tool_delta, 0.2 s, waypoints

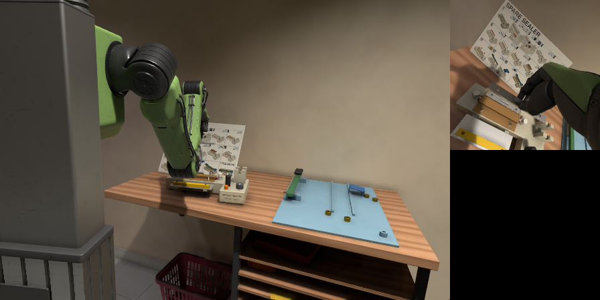R -106 183 1135, 2 100 1, 18 -2 98, 0, tips 15 39 124, 24 54 125, 7 54 125, -10 43 56. Base. Camera 1235, 1 20 98, 100 -4 0

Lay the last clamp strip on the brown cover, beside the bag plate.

R500499509500500500500t501510497i499495498m499494497r500500500 B500500500
